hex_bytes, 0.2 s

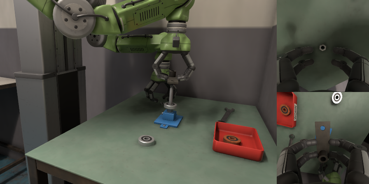R 115 113 610, 0 100 0, -99 0 14, 25, tips 19 -20 130, 18 21 129, -18 21 130, -18 -20 130. L 107 247 823, -1 100 -1, -91 -1 -42, 46, tips 18 31 130, 18 -31 131, -18 -31 131, -18 31 131. Base. Camera 260, 1 25 97, 100 -3 0

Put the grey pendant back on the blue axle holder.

7FC7FA8018047F6801EB88008008008008008008008008008008008007F67FC80D7FE80D7E2A22800800800800800800800800800800800800800800800
